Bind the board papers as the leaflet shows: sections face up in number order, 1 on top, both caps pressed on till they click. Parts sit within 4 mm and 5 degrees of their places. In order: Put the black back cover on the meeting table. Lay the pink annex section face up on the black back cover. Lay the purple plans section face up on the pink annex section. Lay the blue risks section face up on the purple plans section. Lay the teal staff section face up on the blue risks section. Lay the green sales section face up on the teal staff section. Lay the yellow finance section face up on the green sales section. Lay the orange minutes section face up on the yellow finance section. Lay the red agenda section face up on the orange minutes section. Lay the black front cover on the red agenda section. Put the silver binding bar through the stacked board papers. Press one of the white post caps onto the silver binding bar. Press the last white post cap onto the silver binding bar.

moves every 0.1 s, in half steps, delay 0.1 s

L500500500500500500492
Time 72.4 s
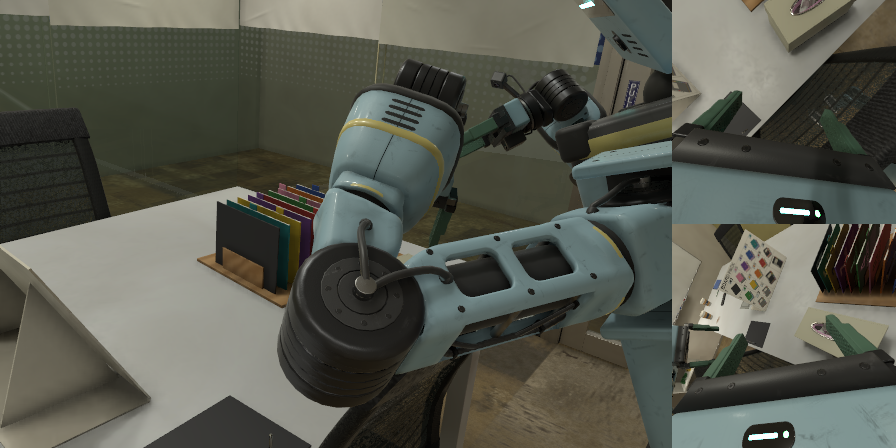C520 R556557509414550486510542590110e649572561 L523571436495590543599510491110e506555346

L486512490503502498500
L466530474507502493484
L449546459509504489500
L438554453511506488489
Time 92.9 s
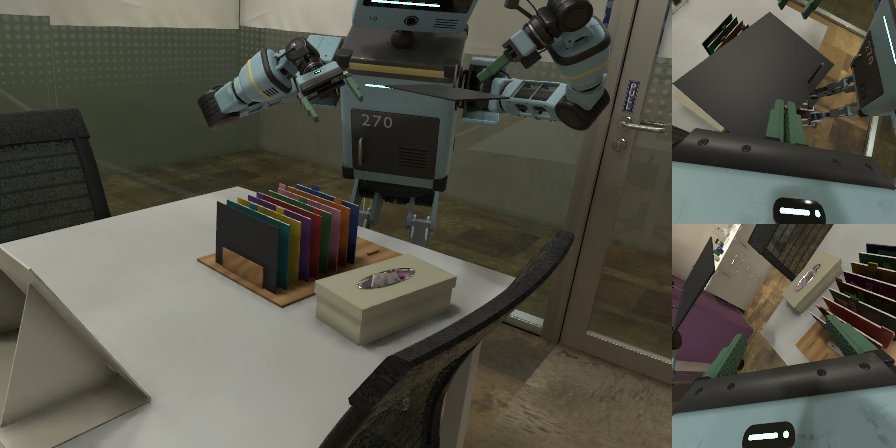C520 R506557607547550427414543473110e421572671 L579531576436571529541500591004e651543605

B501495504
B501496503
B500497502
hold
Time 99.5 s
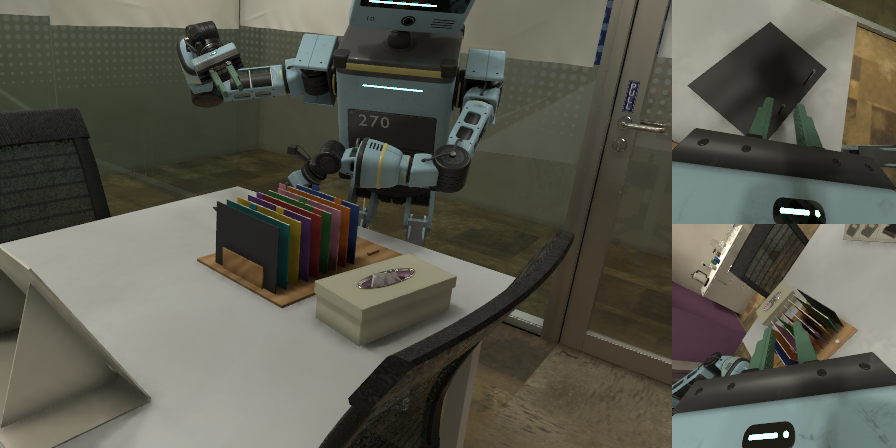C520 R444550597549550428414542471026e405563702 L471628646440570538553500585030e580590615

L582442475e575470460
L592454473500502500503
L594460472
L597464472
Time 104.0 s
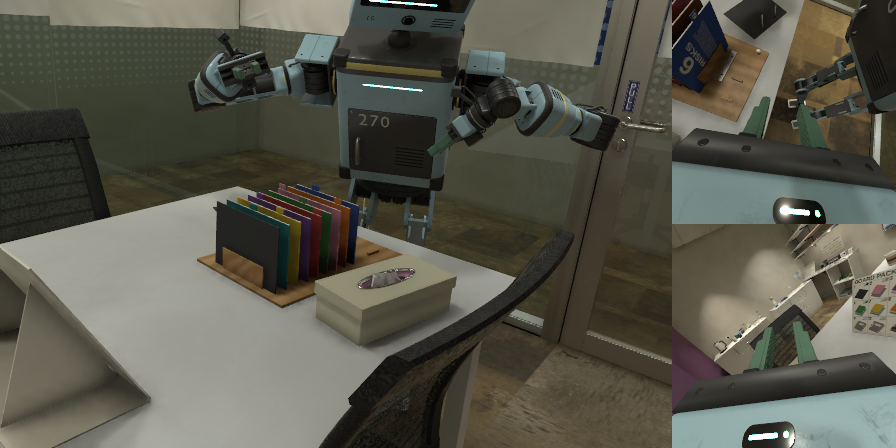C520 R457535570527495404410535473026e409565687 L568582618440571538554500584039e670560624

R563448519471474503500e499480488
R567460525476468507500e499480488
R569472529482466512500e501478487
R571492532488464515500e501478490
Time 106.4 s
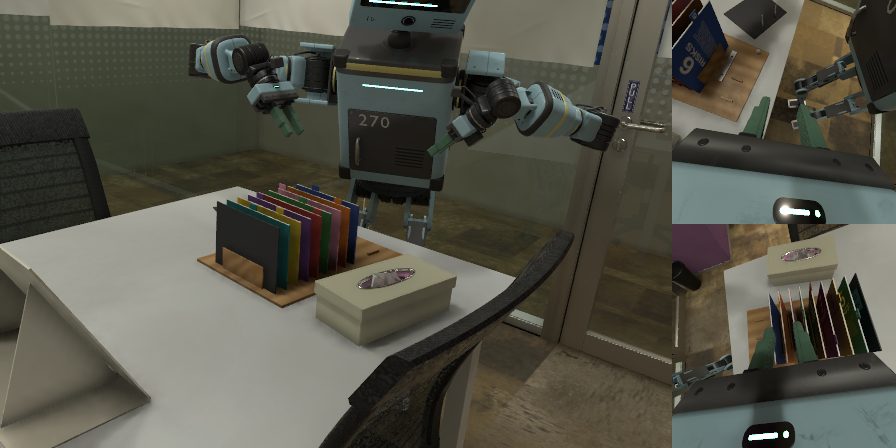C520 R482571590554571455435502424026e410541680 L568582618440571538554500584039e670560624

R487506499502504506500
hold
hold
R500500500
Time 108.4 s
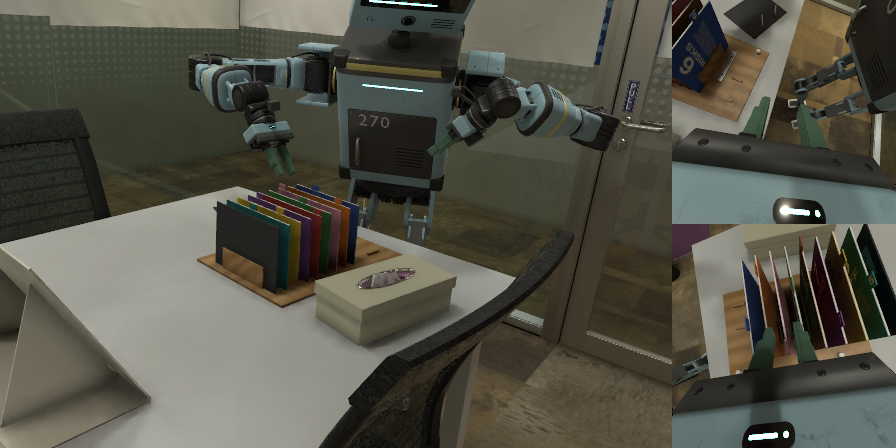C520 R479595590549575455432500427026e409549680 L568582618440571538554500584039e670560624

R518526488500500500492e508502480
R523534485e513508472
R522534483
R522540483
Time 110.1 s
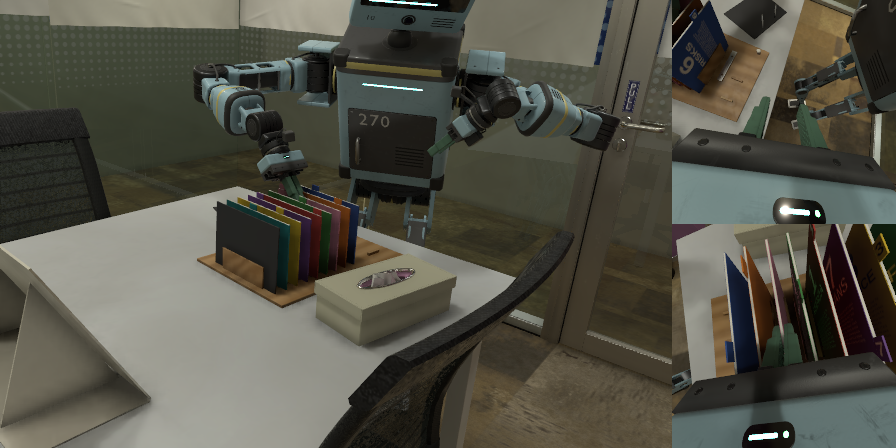C520 R489611582549575455432500426003e416555668 L568582618440571538554500584039e670560624

R498432501
R494410506498500497500e488462518
R485406517496500493500e482464531
R467410529491500487500
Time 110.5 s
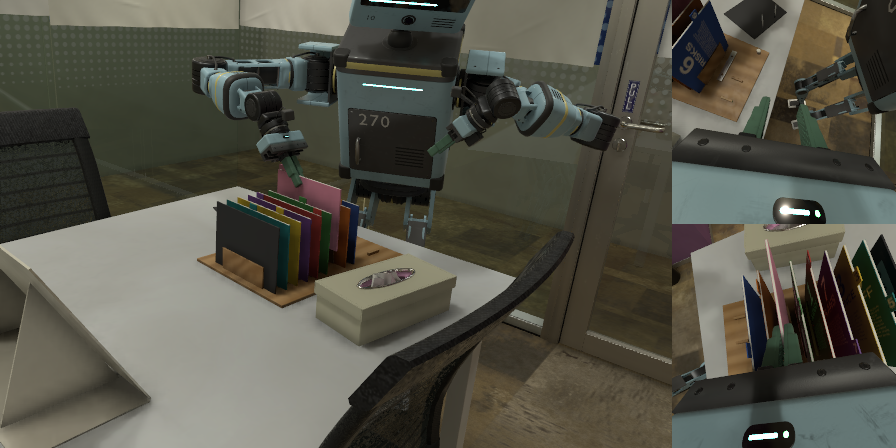C520 R488596583550573454432500427003e414550669 L568582618440571538554500584039e670560624

R450422540491502479500
R437438539501504476500
R429450535513504472500
R428460529519504471500
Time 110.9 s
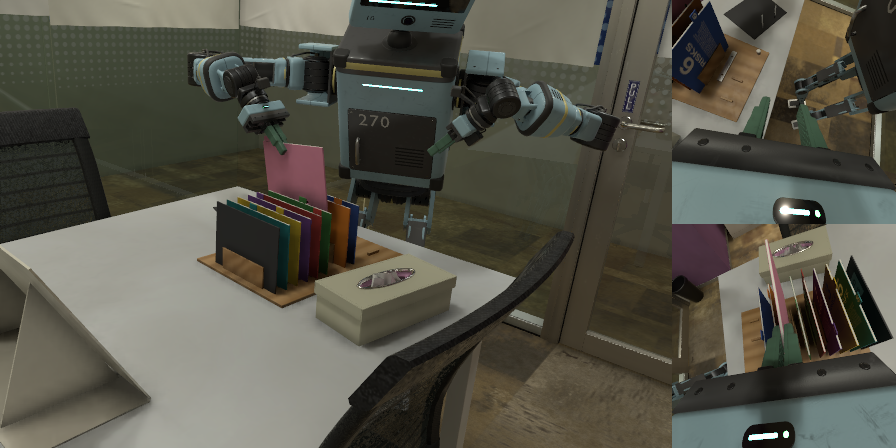C520 R476580591559565452431510428003e408547684 L567582618440571538554500584039e670560624

R428464526522504471500
R428468526525504472500
R431470526523504473500
R436478530523504473500
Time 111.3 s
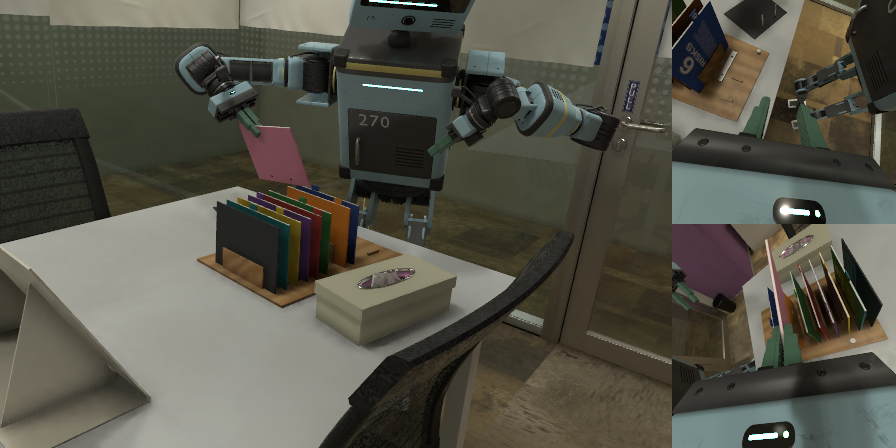C520 R460572596571559461434536435003e405548693 L568582618440571538554500584039e670560624

R441488534523504473500
R447500540523506473500
R453512545523506473500
R461524550523504473500
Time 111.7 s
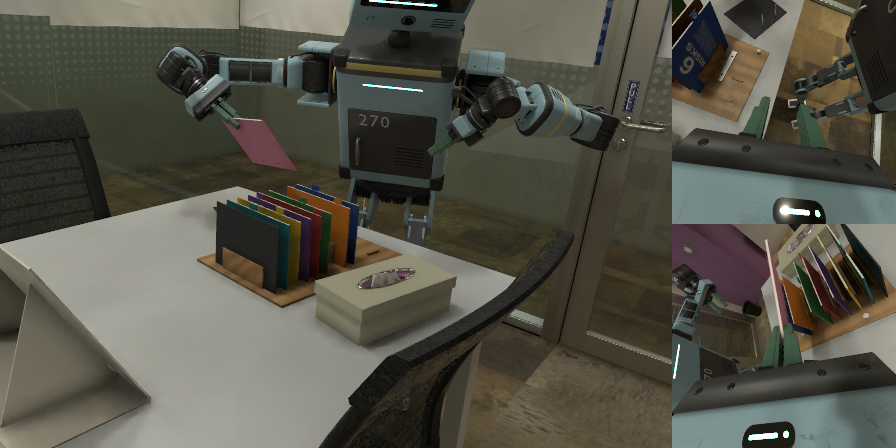C520 R448570603579551467440557444003e404549699 L568582618440571538554500584039e670560624

R467536555523504473500
R477552563523504473500
R485564568523504473500
R490570569522504476500
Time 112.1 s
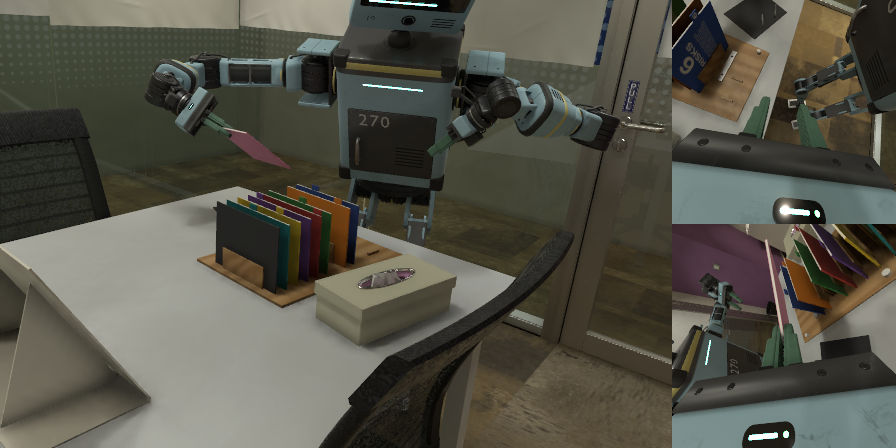C520 R440580617589537473454580460003e404551707 L568582618440571538554500584039e670560624

R494574567521504477500
R495576565519504478500
R496576567519504478500
R496576567519504478500
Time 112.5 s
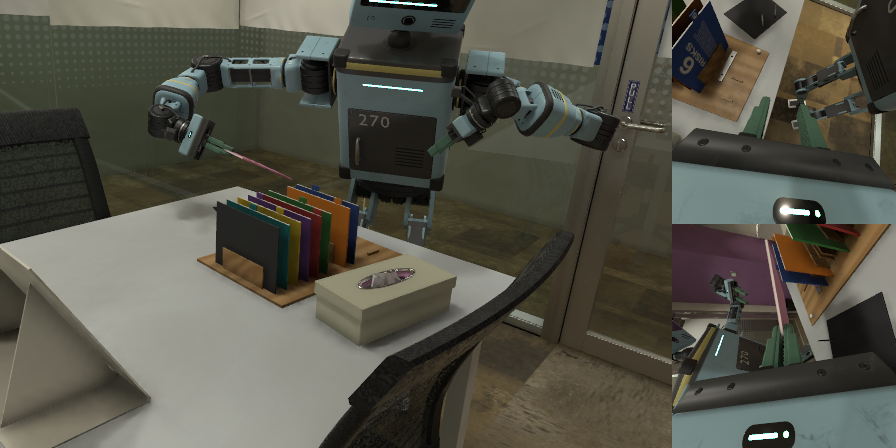C520 R439597632593525474468592475003e404553716 L568582618440571538554500584039e670560624

R494574564519504478500
R494568552517502482500
R494562538513500487500
R494554523509500492500e500518478
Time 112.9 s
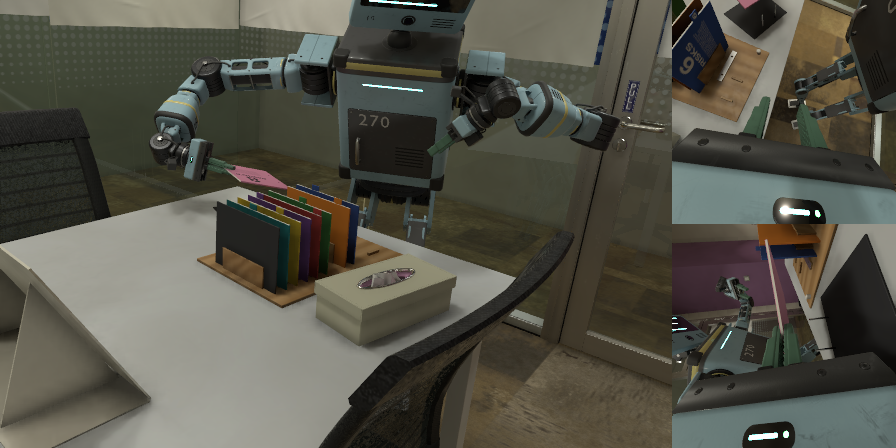C520 R437612645596515475482598489003e404556717 L568582618440571538554500584039e670560624

R494546513506502494500e500518474
R494528506
R498514504502500499500
hold
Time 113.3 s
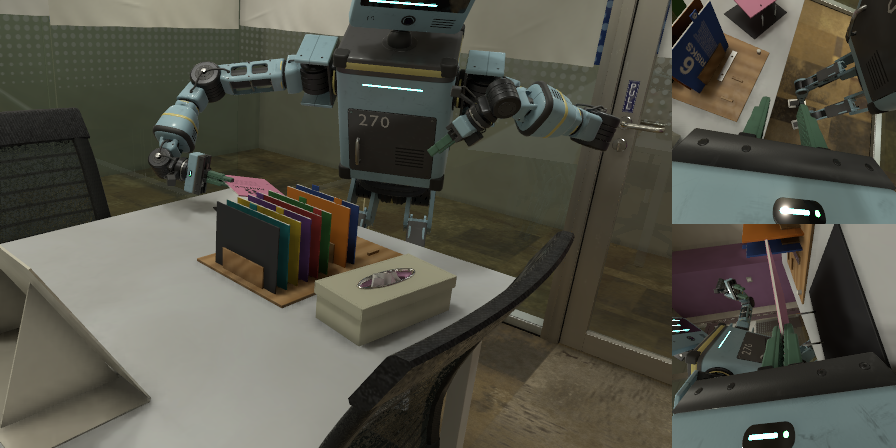C520 R436621648596512474486599493003e405559713 L568582618440571538554500584039e670560624

hold
hold
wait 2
R508508497502496499500
R514516496502494499500
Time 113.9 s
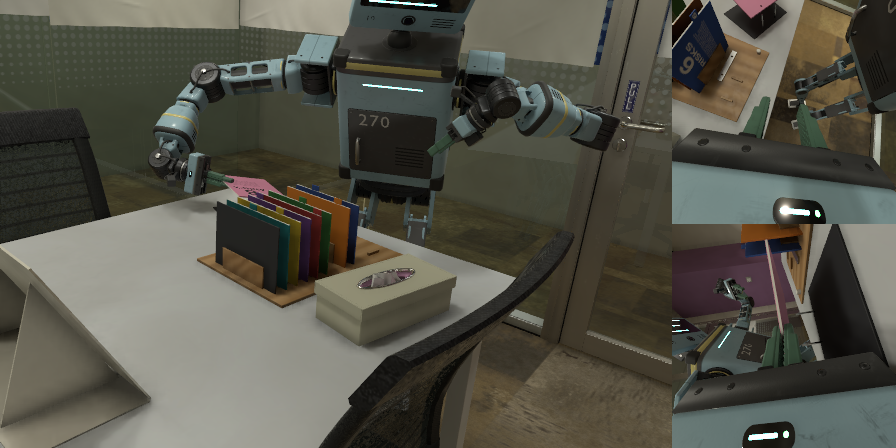C520 R436621648596512475486599493003e405560713 L568582618440571538554500584039e670560624

R511516495
R503512498
R500512500
R498512501
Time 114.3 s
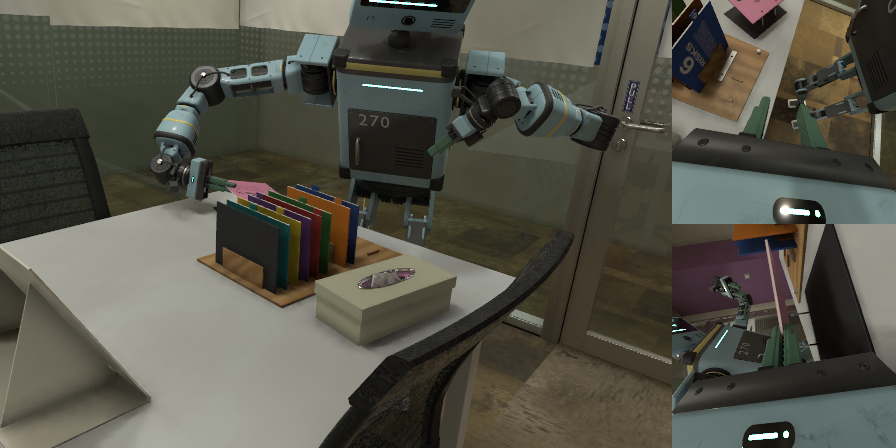C520 R438624647597512477486599493003e405562710 L568582618440571538554500584039e670560624

R500514500
R500516500
R503520501496500508500
R503520501491500515500
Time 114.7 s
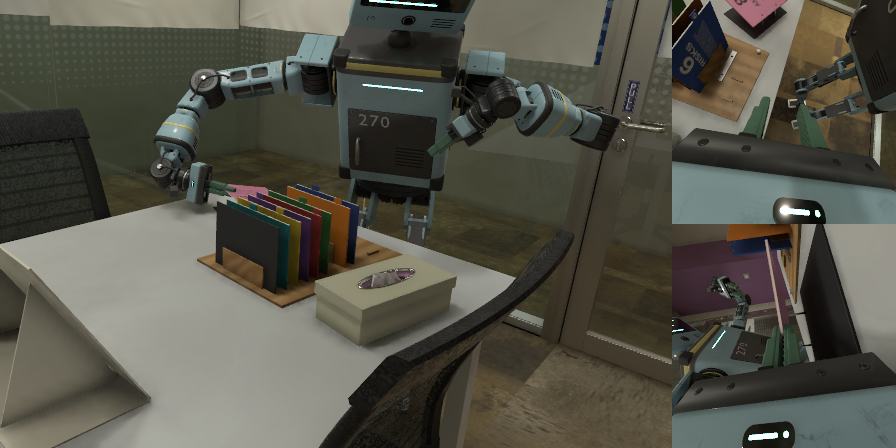C520 R438628647597512477486599493003e405564709 L568582618440571538554500584039e670560624

R502520503491500515500
R504518502493500514500
R503512501495500511500
R501506502497500507500
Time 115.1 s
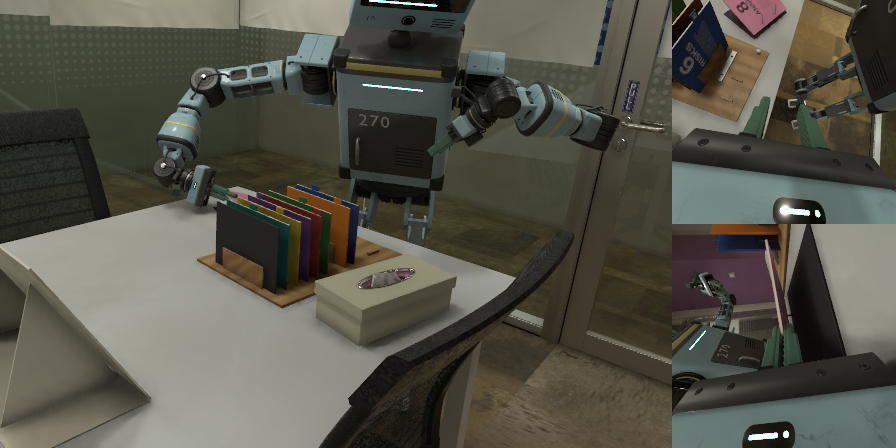C520 R439632648595522476474596486003e405563710 L568582618440571538554500584039e670560624

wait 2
R500500500
hold
R500500500500500500515
hold
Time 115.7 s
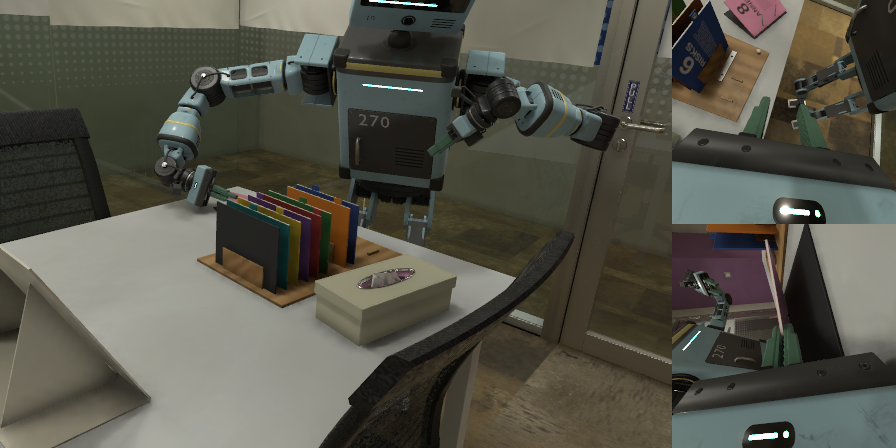C520 R439633648594524476472595486003e405563711 L568582618440571538554500584039e670560624

R497500499500500500533
hold
R496498501500500500526
R492498503
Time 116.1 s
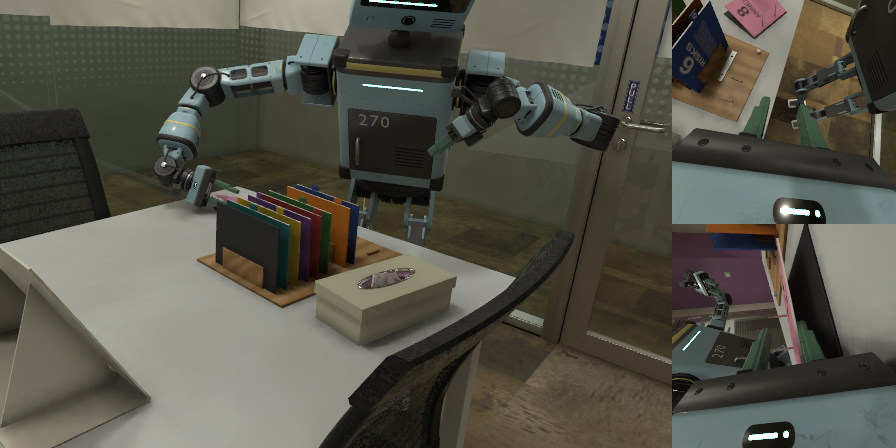C520 R439633648594524476472595486044e405563711 L568582618440571538554500584039e670560624

R489496505500500500520
R482494505
R471492507500500500510
R457490511
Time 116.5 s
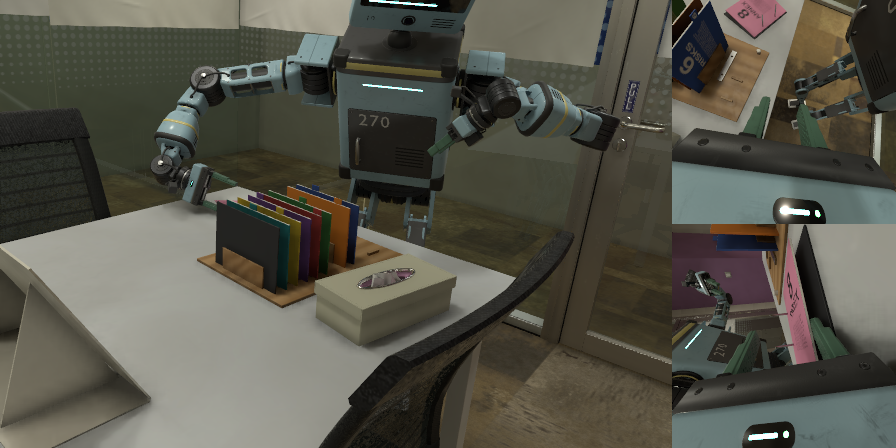C520 R435632649594524476472595486079e405562711 L568582618440571538554500584039e670560624

R451484513498500501496
R474462498495498503500
R503442476492496510491
R526440452488494518500
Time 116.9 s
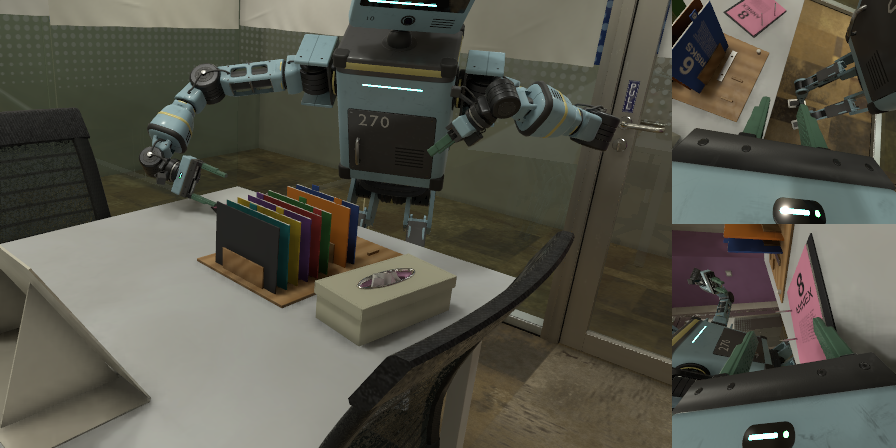C520 R428626649594525476470594483071e405561712 L567582618440571538554500584039e670560624

R535448434482494524489
R538456423480492528500
R536462421479492530492
R538464423478492529500
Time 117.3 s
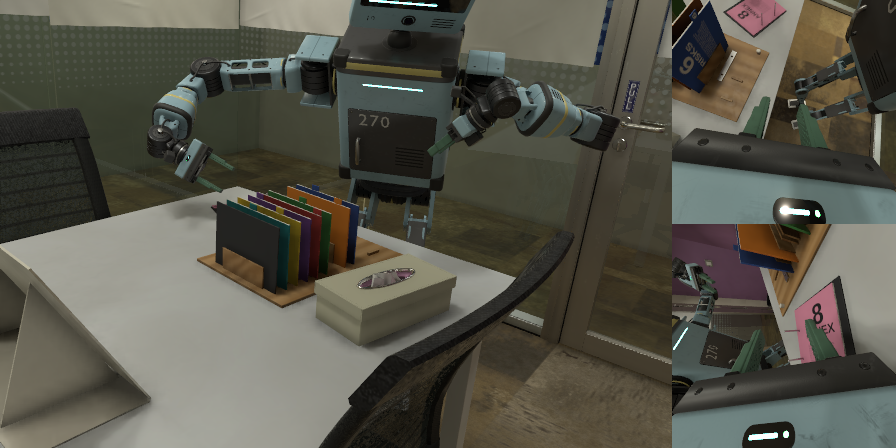C520 R436614634589540477455583469051e404556714 L568582618440571538554500584039e670560624

R538462423478492529494
R536464421478492529500e500490460
R536468421478492529494
R536472421479492530500
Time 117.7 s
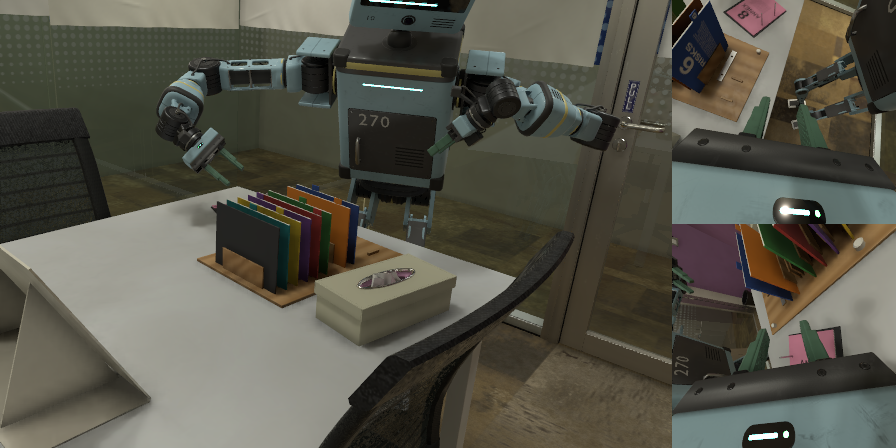C520 R444606617580554474441565452038e404554707 L568582618440571538554500584039e670560624

R538476423479492530493
R535476422478492529500
R534480420478492529495
R535486419478492529500e514484433
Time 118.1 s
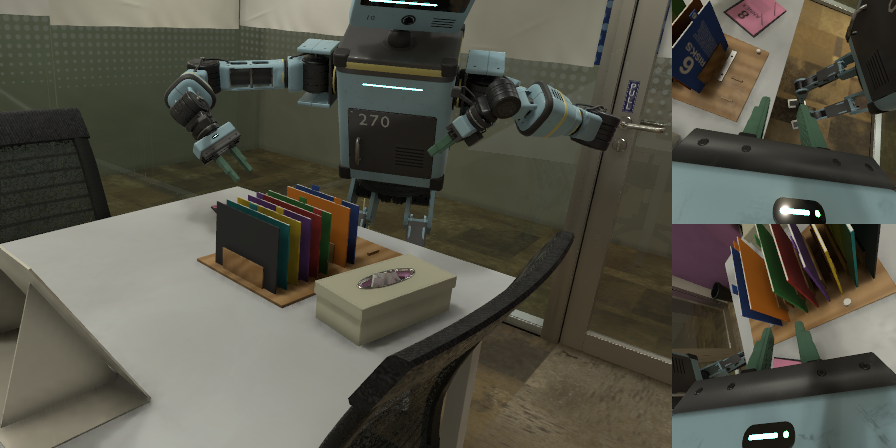C520 R452601600569566469433542439026e405553695 L568582618440571538554500584039e670560624

R535488419478492529500e518484433
R534488420479492530500
R533490423478494529500
R529494435482494524500
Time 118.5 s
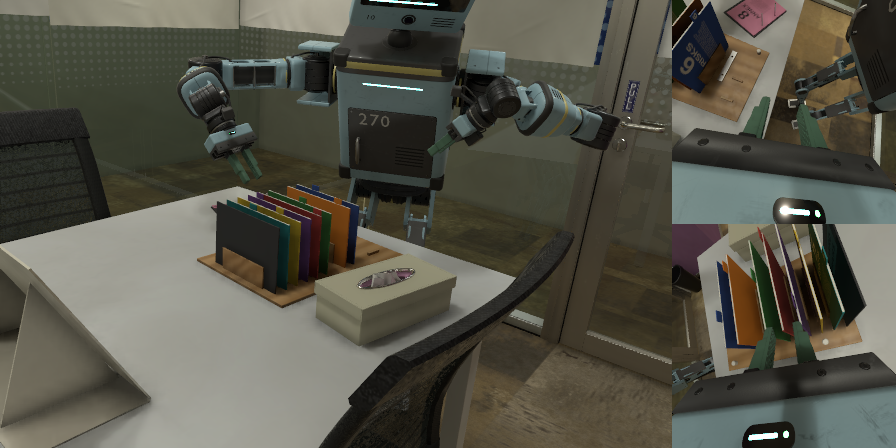C520 R459598584557573463431519430026e409551680 L568581618440571538554500584039e670560624

R520494451486496519500
R510496472492498513500
R504498488
hold
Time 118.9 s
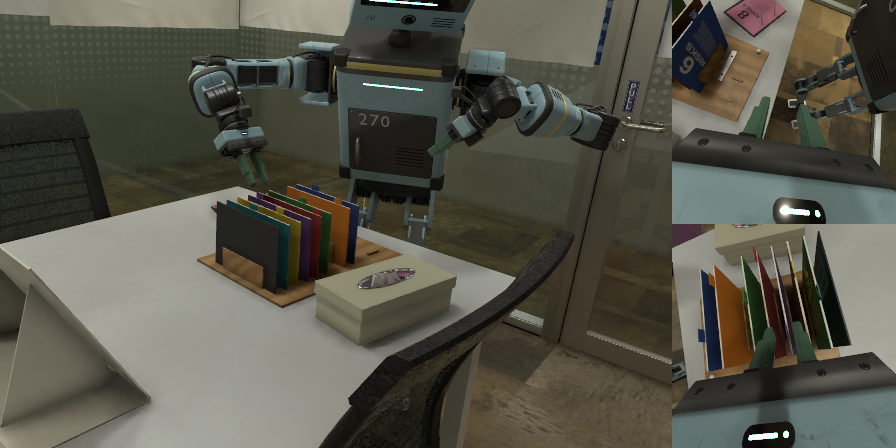C520 R465597573548576456432501427026e414549671 L568582618440571538554500584039e670560625

hold
hold
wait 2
R507518493498498501494
R515536483498498501492
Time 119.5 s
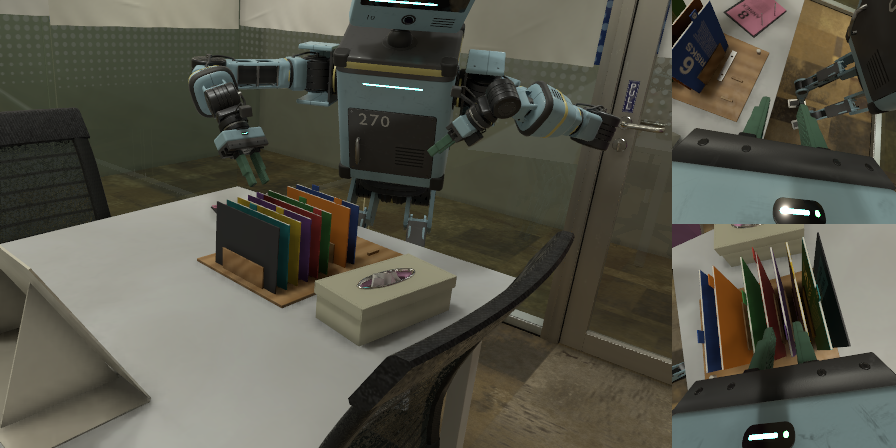C520 R465597572548576456432500427026e414549670 L568582618440571538554500584039e670560625

R522544476
R527546475
R527544475
R523540477e518514473
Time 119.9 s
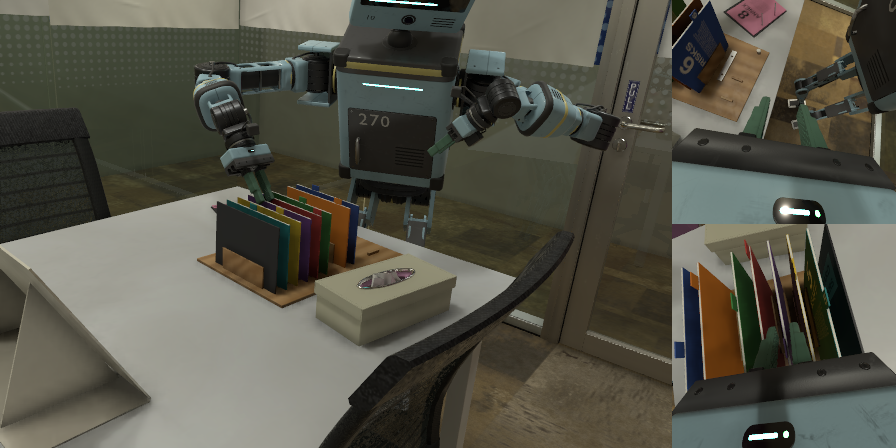C520 R470607567548576456433500426018e417553665 L568582618440571538554500584039e670560625

R513524487e511506483
Re502502496
hold
R500500500499500498482
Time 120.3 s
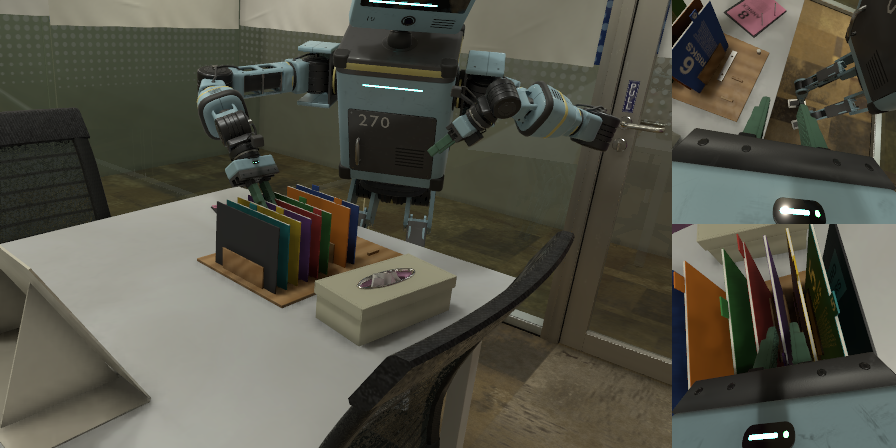C520 R472612565548576456432500426018e420555661 L568582618440571538554500584039e670560624

hold
R500500500500500500500
hold
hold
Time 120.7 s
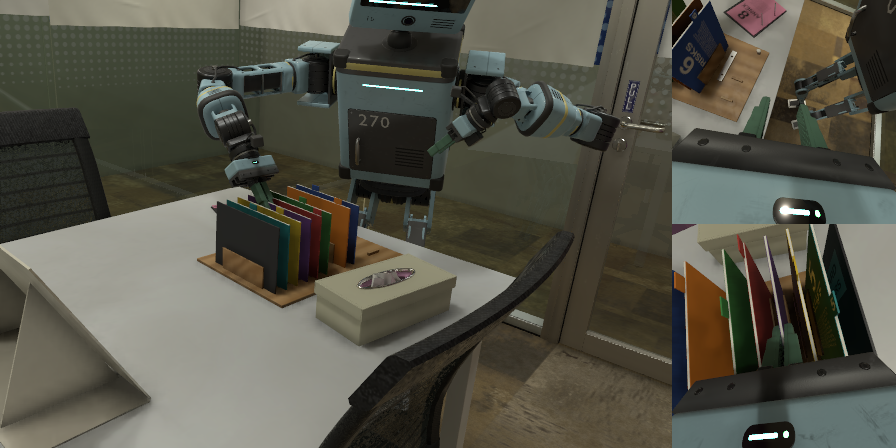C520 R472612565548576456433500426004e420555661 L568582618440571538554500584039e670560624

hold
R500466500
R500432500
R496408505498500497500
R491402511493500493500
